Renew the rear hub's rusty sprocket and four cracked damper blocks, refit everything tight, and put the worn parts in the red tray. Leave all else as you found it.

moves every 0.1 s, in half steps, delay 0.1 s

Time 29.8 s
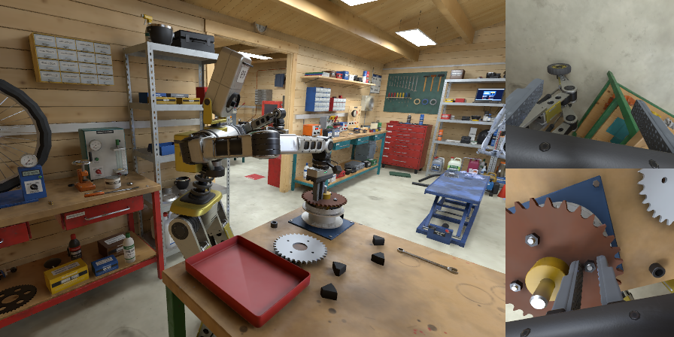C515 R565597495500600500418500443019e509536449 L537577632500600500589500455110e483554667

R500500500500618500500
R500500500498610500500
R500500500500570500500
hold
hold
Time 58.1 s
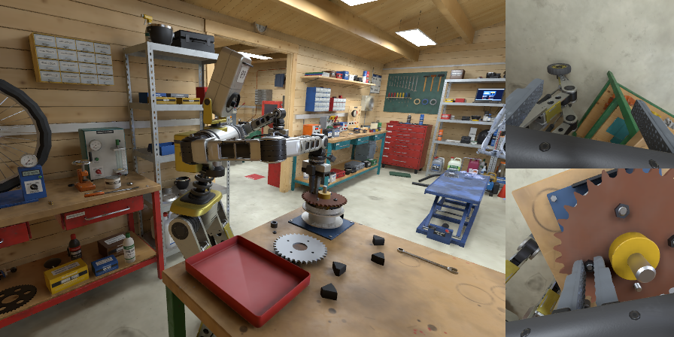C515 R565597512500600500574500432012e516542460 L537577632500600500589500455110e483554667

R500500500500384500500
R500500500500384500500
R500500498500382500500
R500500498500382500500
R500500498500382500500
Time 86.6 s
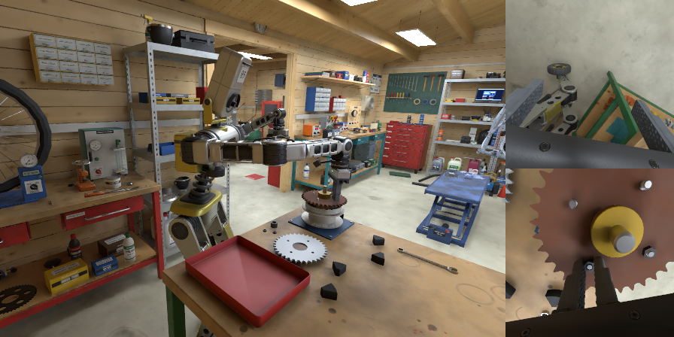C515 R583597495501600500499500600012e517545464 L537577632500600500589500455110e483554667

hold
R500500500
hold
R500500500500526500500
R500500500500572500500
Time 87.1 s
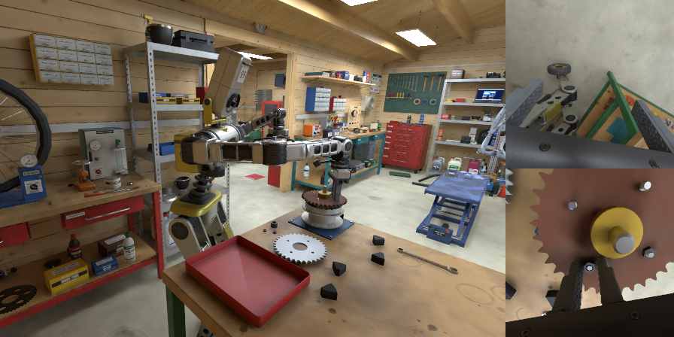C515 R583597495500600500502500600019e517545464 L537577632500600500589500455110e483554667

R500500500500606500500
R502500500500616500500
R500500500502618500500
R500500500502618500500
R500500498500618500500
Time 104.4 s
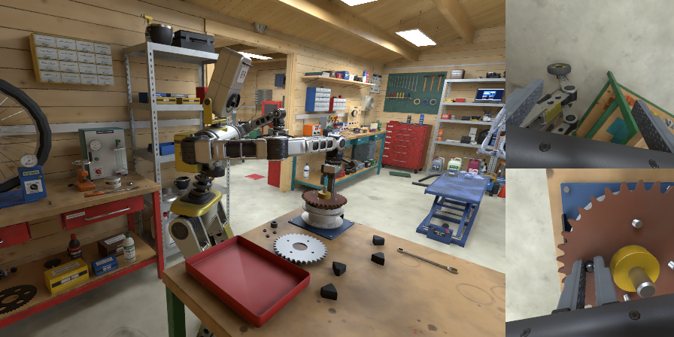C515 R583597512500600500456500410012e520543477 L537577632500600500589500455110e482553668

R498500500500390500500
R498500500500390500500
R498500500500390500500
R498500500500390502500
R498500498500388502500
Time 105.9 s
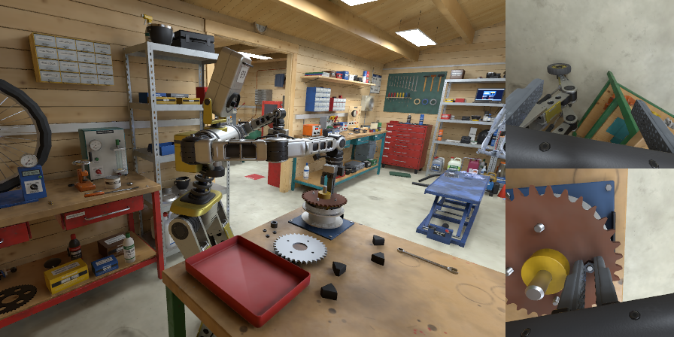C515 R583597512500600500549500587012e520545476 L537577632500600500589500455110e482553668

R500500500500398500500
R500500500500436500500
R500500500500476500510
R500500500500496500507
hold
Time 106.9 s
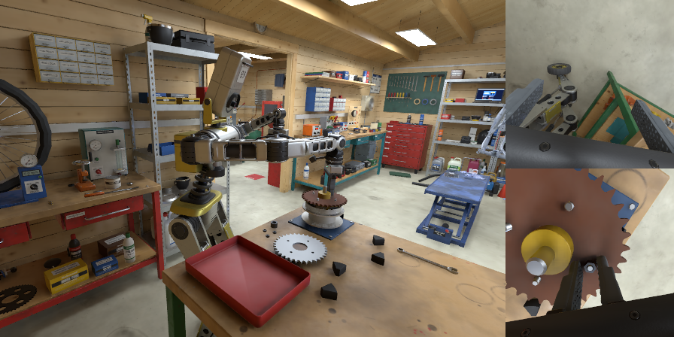C515 R583597512500600500516500599019e520545476 L537577632500600500589500455110e482553668

R500500500500616500500
R500500500500618500500
R500500500500618500500
R500500500500618500500
R500500502500618500500
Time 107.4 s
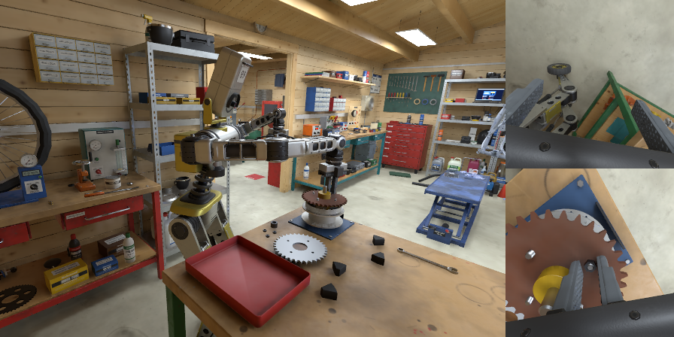C515 R583597512500600500595500532019e520544477 L537577632500600500589500455110e482553668

R500500502500618500500
R500500500500618500500
R500500498500618500500
R500500500500618498500
R500500500500616498500
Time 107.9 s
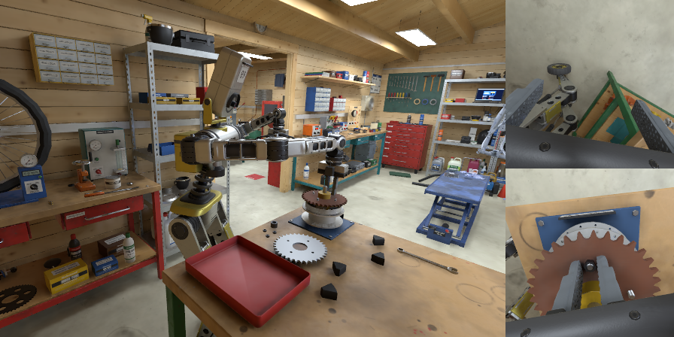C515 R583597512500600500579500439019e520544477 L537577632500600500589500455110e482553668

R500500500500616500500
R500500500500618500500
R500500500500618500500
R500500498500618500500
R500500500500618500500
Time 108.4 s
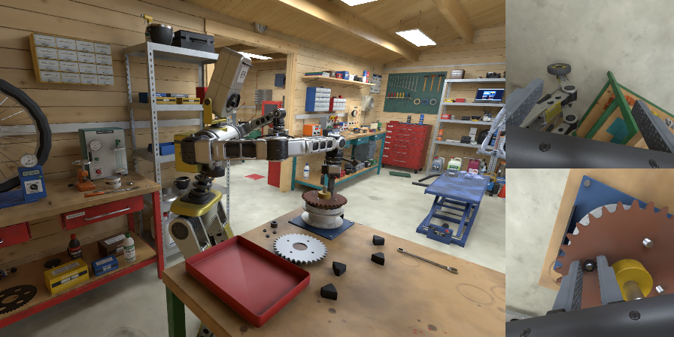C515 R583597512500600500472500404019e520544477 L537577632500600500589500455110e482553668

R500498502500618500500
R500498502500616500500
R500500500500616500500
R500500500500618500500
R500500498500618500500
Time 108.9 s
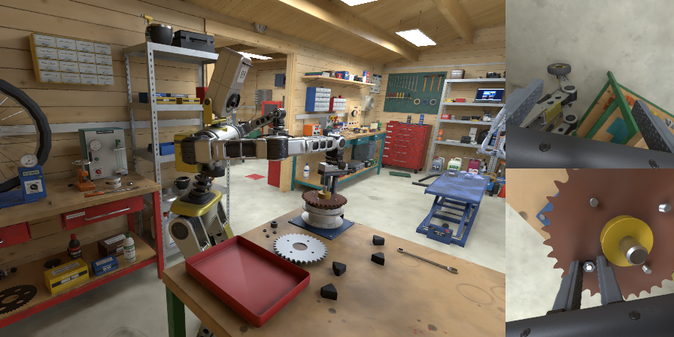C515 R583597512500600500402500480019e520543477 L537577632500600500589500455110e482553668

R500500500500610500500
R500500500500570500500
hold
hold
R500500500500500500500
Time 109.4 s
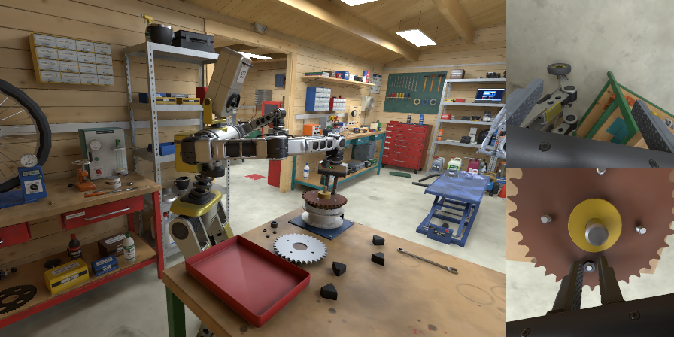C515 R583597512500600500410500543019e520543477 L537577632500600500589500455110e482553668

hold
hold
R500500500500500500481
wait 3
R500500500500492500500
R500500500500452500500
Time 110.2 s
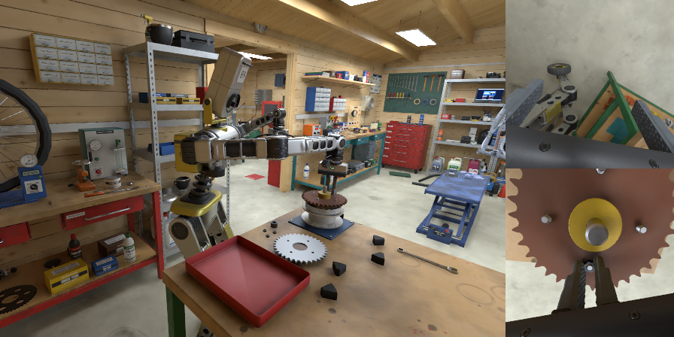C515 R583597512500600500410500543012e520543477 L537577632500600500589500455110e482553668

R500500500500408500500
R500500500500386500500
R500500500500382500500
R500500500500382500500
R500500500500382500500
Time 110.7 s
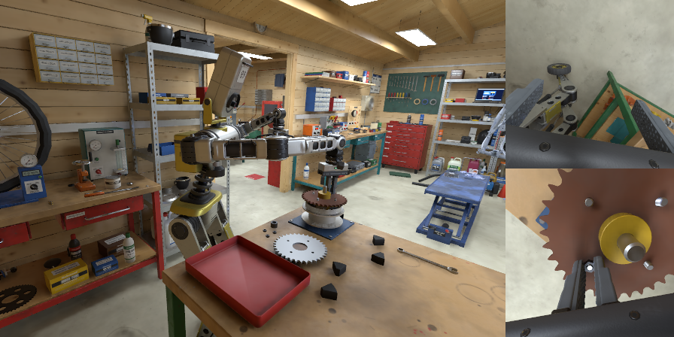C515 R583597512500600500403500477012e520543477 L537577632500600500589500455110e482553668

R500500500500382500500
R500500500500384500500
R500500500500384500500
R500500500500382500500
R500500500500382500500
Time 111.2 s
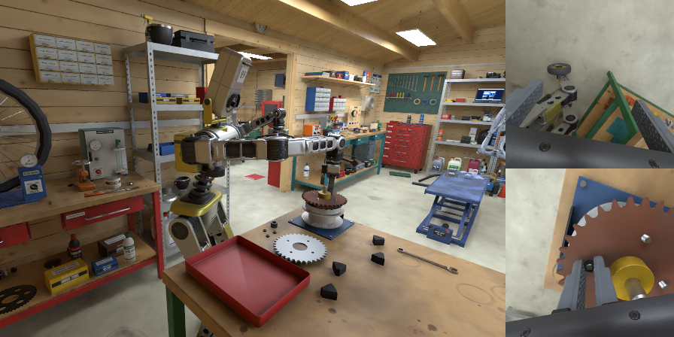C515 R583597512500600500486500401012e520544477 L537577632500600500589500455110e482553668

R500500500500382500500
R500500500500382500500
R500500500500382500500
R500500500500382500500
R500500500500384500500
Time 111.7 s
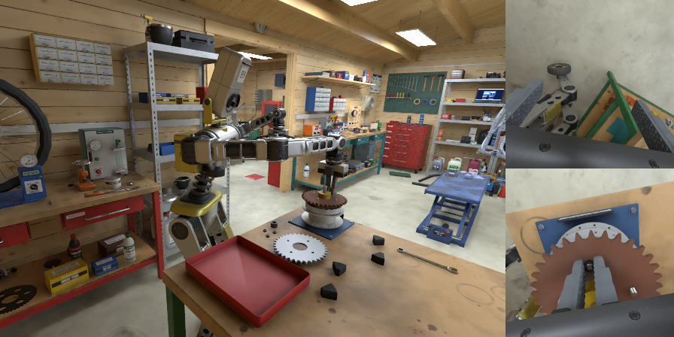C515 R583597512500600500582500442012e520544477 L537577632500600500589500455110e482553668

R500500500500384500500
R500500500500382500500
R500500500500382500500
R500500500500382500500
R500500500500382500500
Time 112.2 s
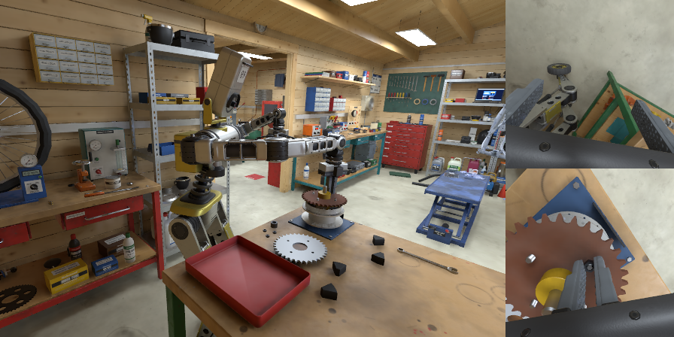C515 R583597512500600500589500545012e520544477 L537577632500600500589500455110e482553668

R500500500500382500500
R500500500500382500500
R500500500500390500500
R500500500500432500500
R500500500500476500510
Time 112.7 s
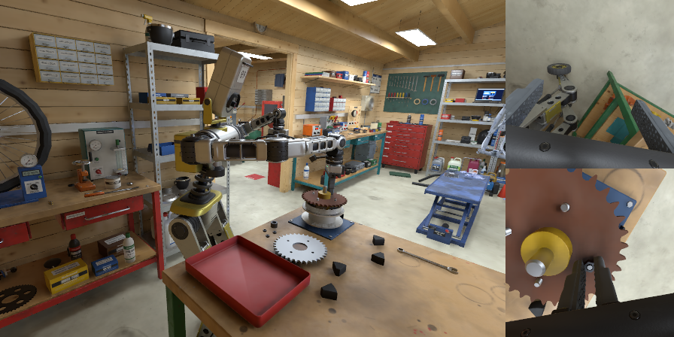C515 R583597512500600500512500599012e520545477 L537577632500600500589500455110e482553668

R500500500500496500507
hold
hold
R500500498500508500500
R500500498500548500500
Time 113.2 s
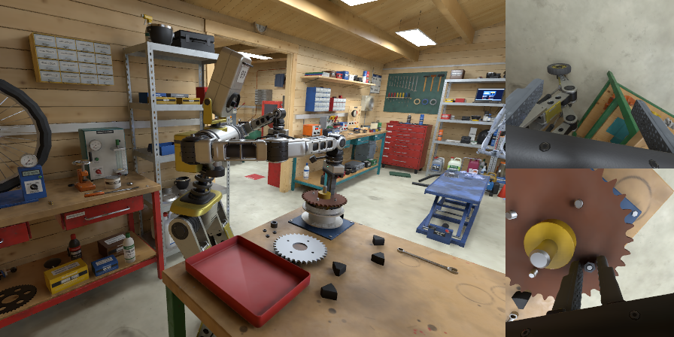C515 R583597512500600500491500600019e520545477 L537577632500600500589500455110e482553668

R500500500500592500500
R500500500500614500500
R500500500500618500500
R500500500500618500500
R500500500500618500500
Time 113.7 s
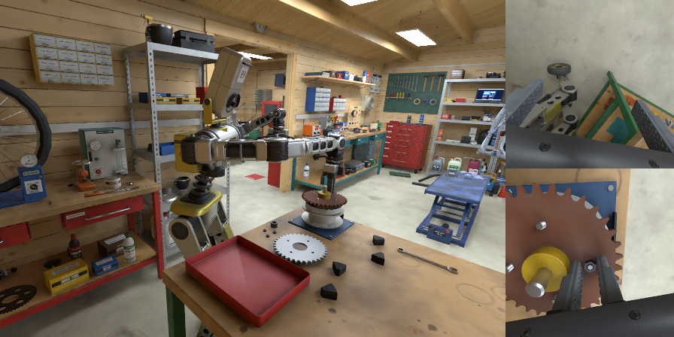C515 R583597512500600500564500577019e520545477 L537577632500600500589500455110e482553668

R500500500500618500500
R500500500500616500500
R500500500500616500500
R500500500500618500500
R500500500500618500500
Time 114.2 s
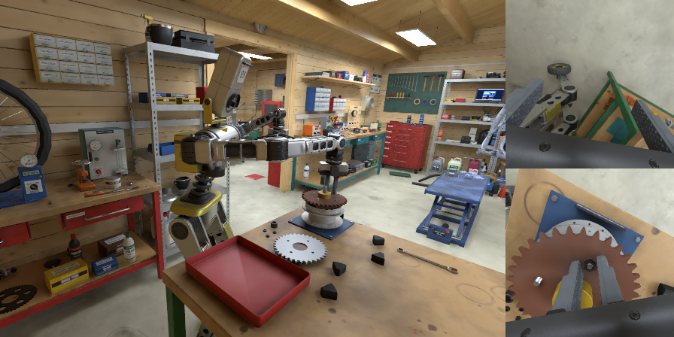C515 R583597512500600500598500479019e520544477 L537577632500600500589500455110e482553668

R500500500500618500500
R500500500500618500500
R500500500500618500500
R500500500500618500500
R500500500500616500500
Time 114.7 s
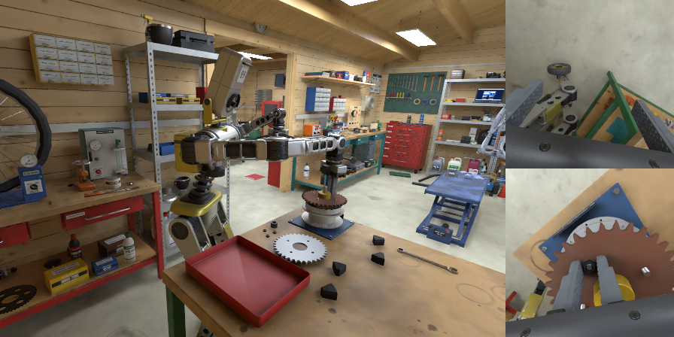C515 R583597512500600500526500403019e520544477 L537577632500600500589500455110e482553668

R500500500500616500500
R500500500500618500500
R500500500500618500500
R500500500500618500500
R500500500500618500500
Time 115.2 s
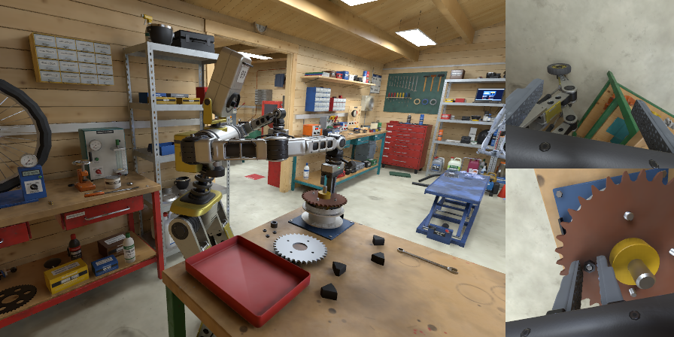C515 R583597512500600500426500432019e520544476 L537577632500600500589500455110e482553668

R500500500500618500500
R500500502500616500500
R500498502500608500500
R500498500500570500500
hold
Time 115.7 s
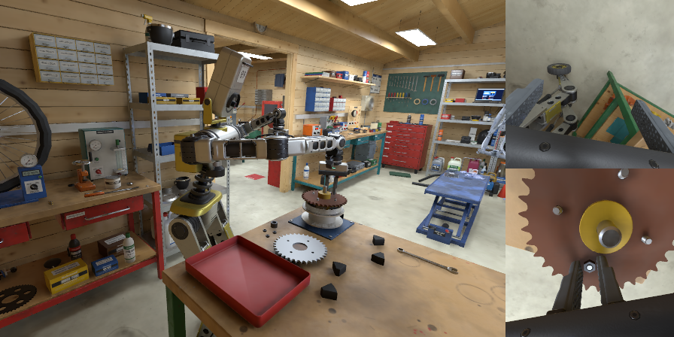C515 R583597512500600500403500523019e520543477 L537577632500600500589500455110e482553668

hold
hold
R500502500500500500481
hold
hold
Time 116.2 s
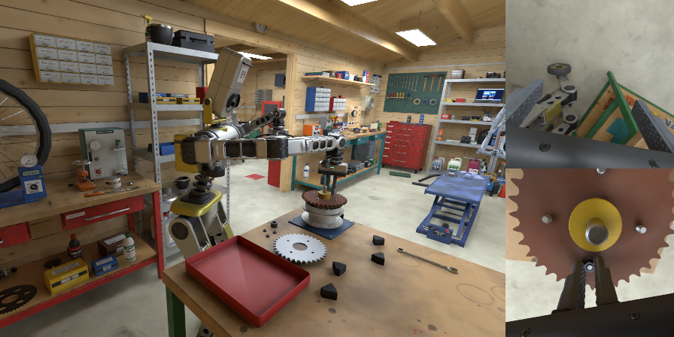C515 R583597512500600500410500543012e520543477 L537577632500600500589500455110e482553668

hold
R500500500500474500500
R500500500500428500500
R500500500500394500500
R500500500500384500500
R500500500500382500500
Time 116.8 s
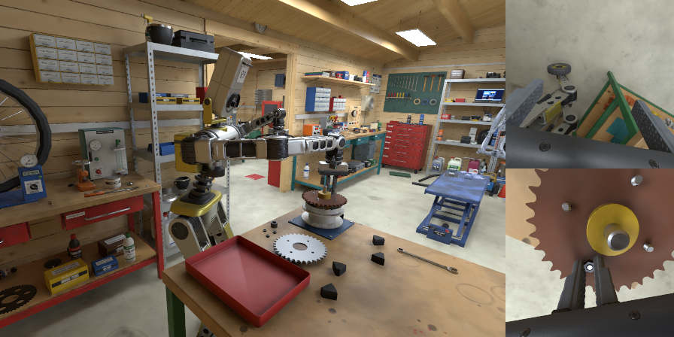C515 R583597512500600500400500498012e520543477 L537577632500600500589500455110e482553668

R500500500500382500500
R500500500500384500500
R500500500500384500500
R500500500500382500500
R500500500500382500500
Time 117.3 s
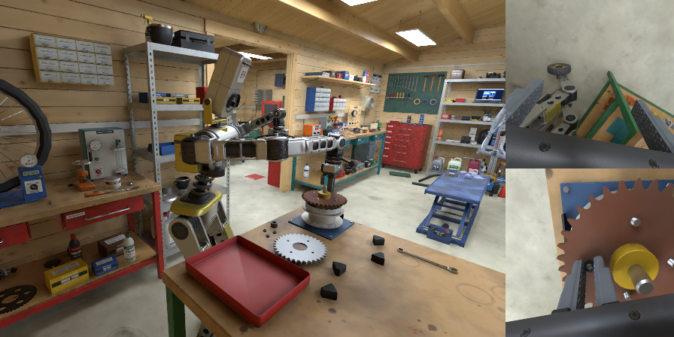C515 R583597512500600500455500411012e520544477 L537577632500600500589500455110e482553668

R500500500500382500500
R500500500500382500500
R500500500500382500500
R500500500500382500500
R500500500500382500500
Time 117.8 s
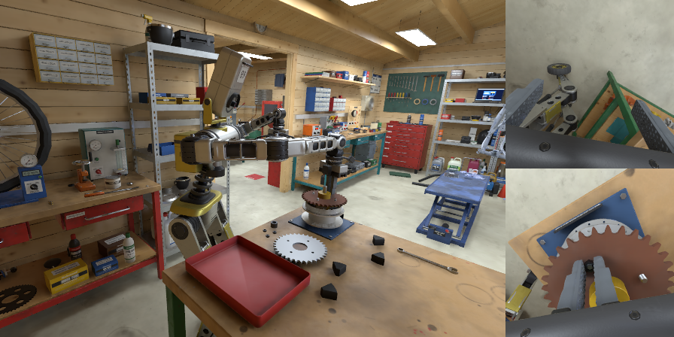C515 R583596512500600500559500419012e520544477 L537577632500600500589500455110e482553668

R500500500500384500500
R500500498500384500500
R500500498500382500500
R500500498500382500500
R500500500500382500500
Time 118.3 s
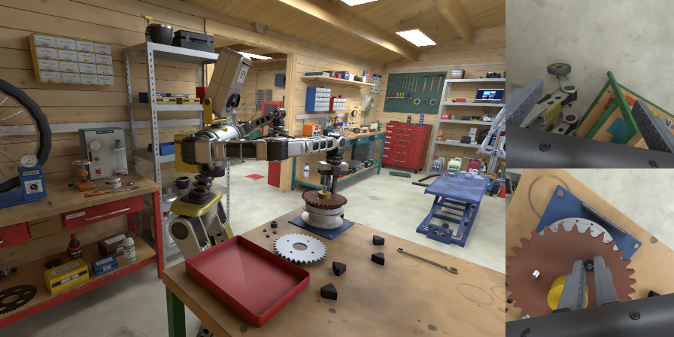C515 R583596512500600500600500504012e520544477 L537577632500600500589500455110e482553668

R500500500500382500500
R500500500500382500500
R500500498500384500500
R500500498500384500500
R500500500500408500500
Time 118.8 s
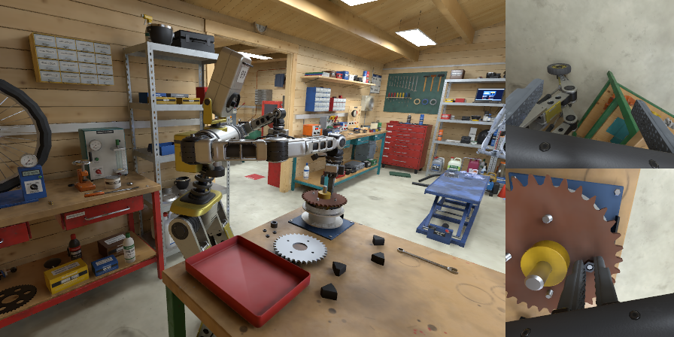C515 R583596512500600500533500594012e520545477 L537577632500600500589500455110e482553668

R500500500500454500500
R500500500500488500510
R500500500500500500507
hold
R500500500500500500500
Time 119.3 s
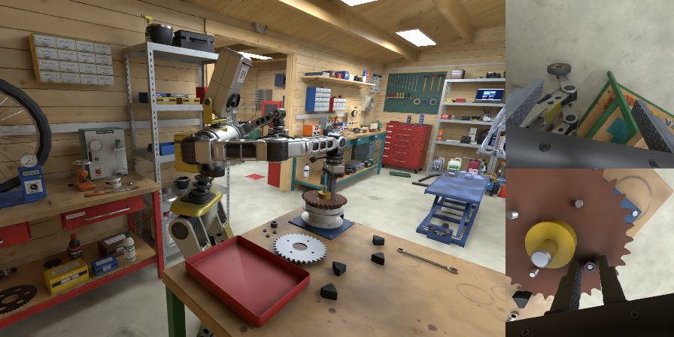C515 R583596512500600500492500600019e520545477 L537577632500600500589500455110e482553668

R500500500500526500500
R500500500500572500500
R500500500500606500500
R500500500500616500500
R500500500500616500500
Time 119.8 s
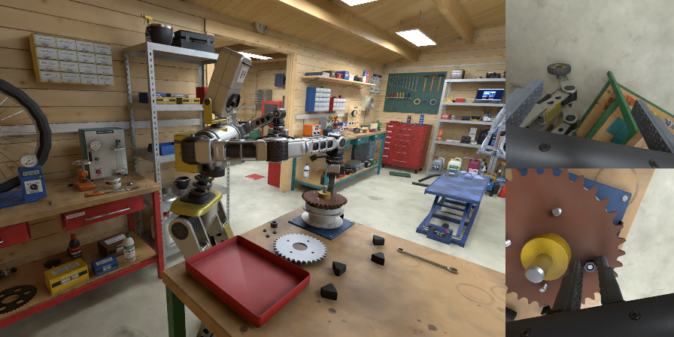C515 R583596512500600500536500593019e520545477 L537577632500600500589500455110e482553668

R500500500500618500500
R500500500500618500500
R500500500500618500500
R500500500500618500500
R500500500500618500500
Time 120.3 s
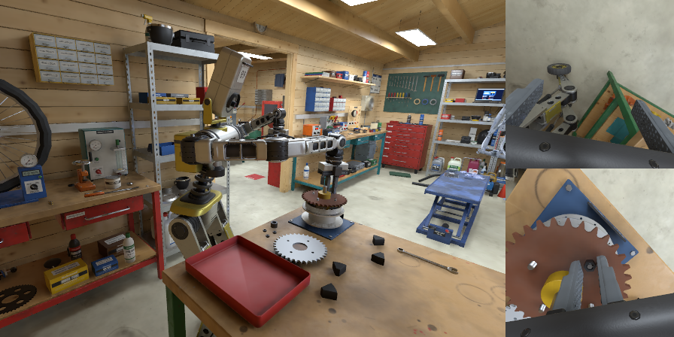C515 R583596512500600500599500511019e520544477 L537577632500600500589500455110e482553668

R500500500500616500500
R500500500500616500500
R500500500500618500500
R500500500500618500500
R500500500500618500500
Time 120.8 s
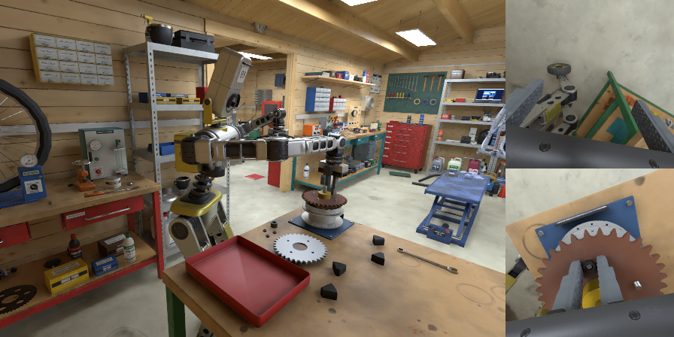C515 R583596512500600500556500417019e520544477 L537577632500600500589500455110e482553668

R500500500500618500500
R500500500500618500500
R500500500500616500500
R500500500500616500500
R500500500500618500500
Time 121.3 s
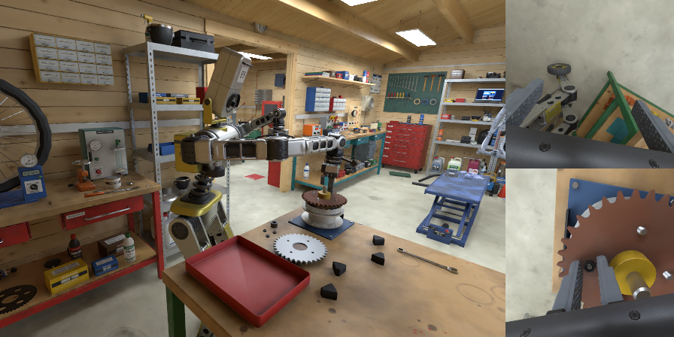C515 R583596512500600500452500412019e520544477 L537577632500600500589500455110e482553668

R500500500500618500500
R500500500500618500500
R500500500500618500500
R500500500500618500500e500490502
R500498500500590500500
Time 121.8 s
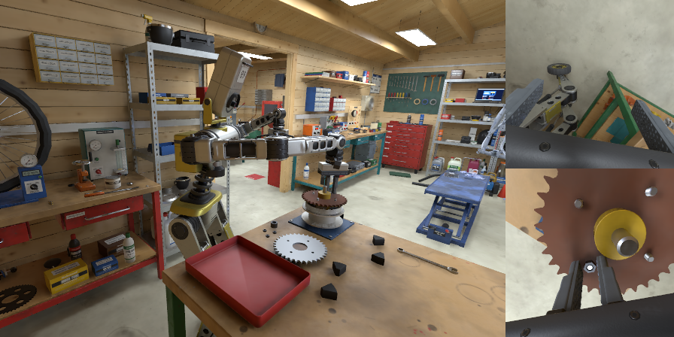C515 R583597512500600500400500502019e520543476 L537577632500600500589500455110e482553668

R500498500500544500500
hold
hold
R500502500500500500481
hold
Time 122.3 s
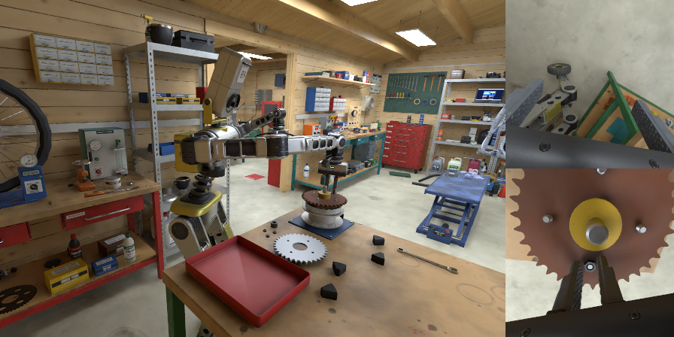C515 R583596512500600500409500542019e520542477 L537577632500600500589500455110e482553668

hold
hold
R500500500500492500500
R500500500500454500500
R500500500500410500500
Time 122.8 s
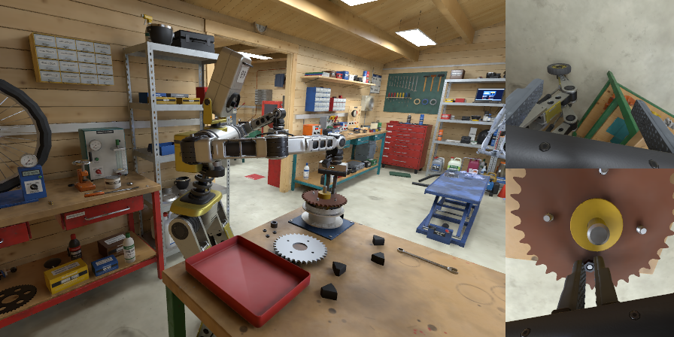C515 R583596512500600500409500541012e520542477 L537577632500600500589500455110e482553668

R500500500500390500500
R500500500500388500500
R500500500500386500500
R500500500500386500500
R500500500500386500500
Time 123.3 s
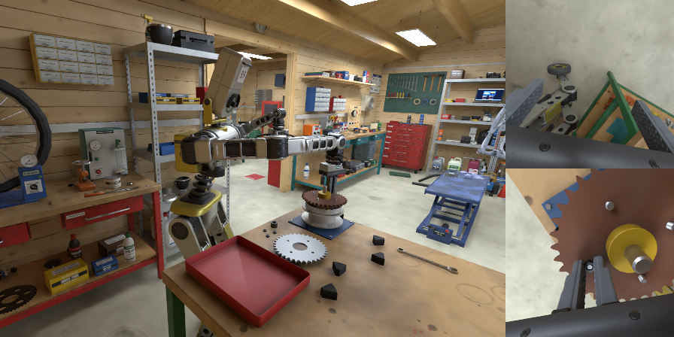C515 R583596512500600500420500441012e520543477 L537577632500600500589500455110e482553668

R500500500500386500500
R500500500498386500500
R500500500500386500500
R500500500500386500500
R500500500500386500500
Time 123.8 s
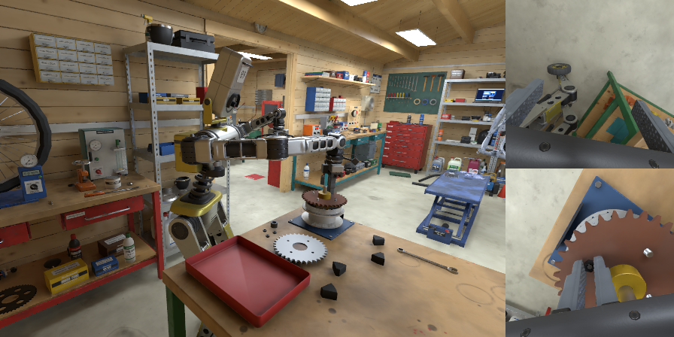C515 R583596512500600500512500401012e520543477 L537577632500600500589500455110e482553668

R498498500500386500500
R498498500500388500500
R500498500500388500500
R500498498500386500500
R500498498500386500500
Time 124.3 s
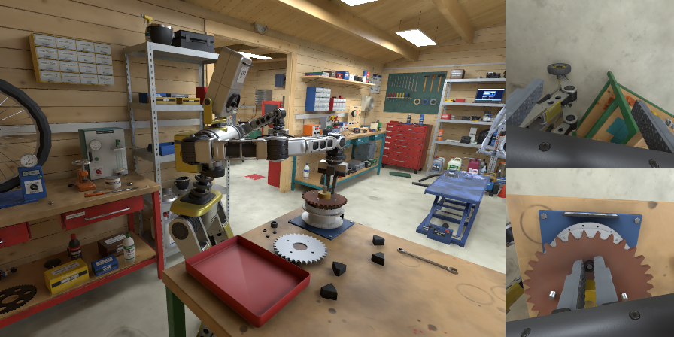C515 R583596512500600500592500461012e520544477 L537577632500600500589500455110e482553668

R500498498500386500500
R500498498500386500500
R500498500500386500500
R500498500500386500500
R500498500500394500500
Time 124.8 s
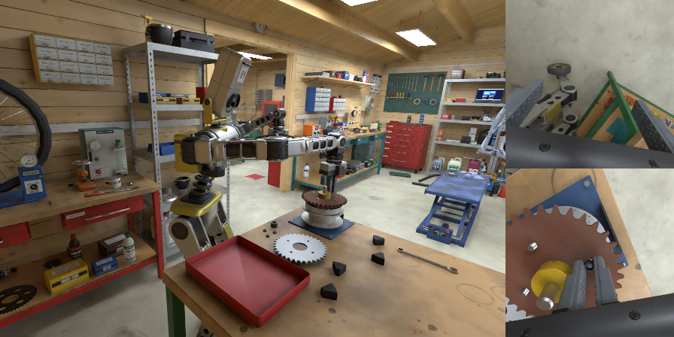C515 R583596512500600500579500561012e520544477 L537577632500600500589500455110e482553668

R500490500500434500500
R500482500500476500500
R500486502
hold
hold
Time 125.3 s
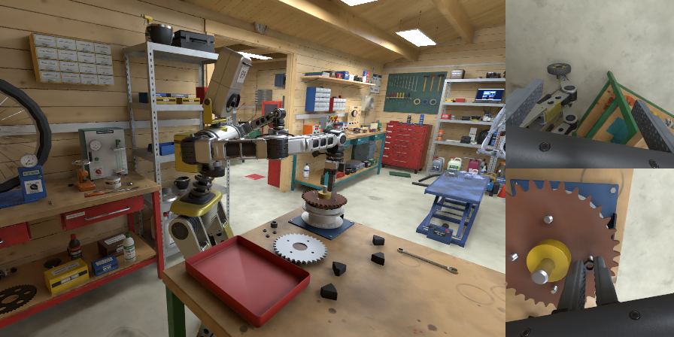C515 R583593512500600500548500587012e520543477 L537577632500600500589500455110e482553668

hold
R491472494500512500500
R476446489500528500500
R448446474500542500500
R422462462500550500500
R406490451500558500500
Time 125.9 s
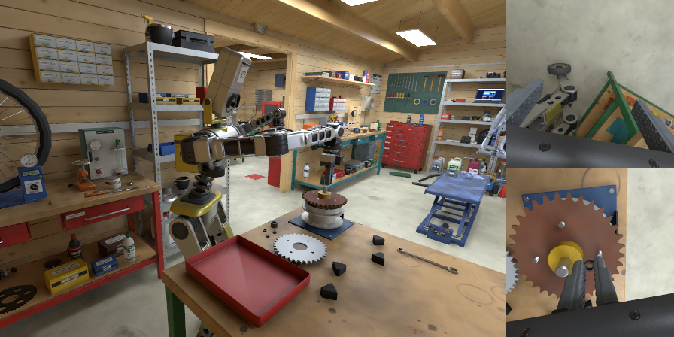C515 R577585510500600500564500577012e518538469 L537577632500600500589500455110e482553668

R395520446500564502500
R387542445502566502500
R385550444502566502500
R387554445502566502500
R391560447502566502500
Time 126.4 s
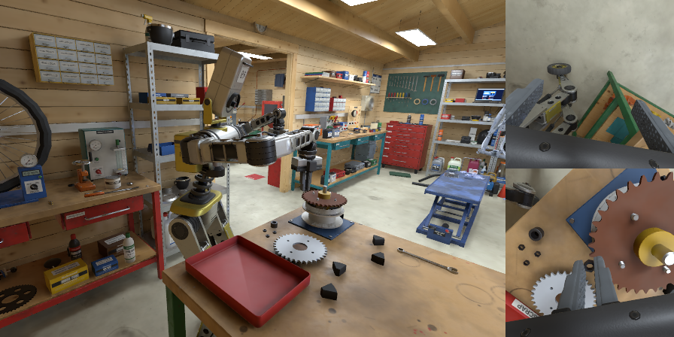C515 R549590496501600500595499530012e504540440 L537577632500600500589500455110e482553668

R393564448502564502500e423522430
R391564447500564502500
R391562447500566502500
R393562448500566502500
R415570459502558502500
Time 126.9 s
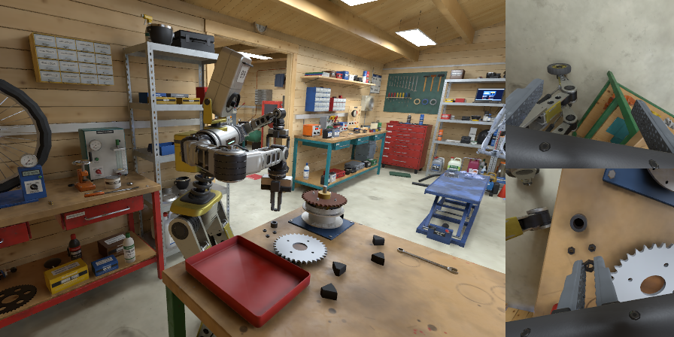C515 R520606482501600500595499470012e482547421 L537577632500600500589500455110e482553668

R446582474500548500500
R472578486500532500500
R491560496
R498534498
R500512500500500500500
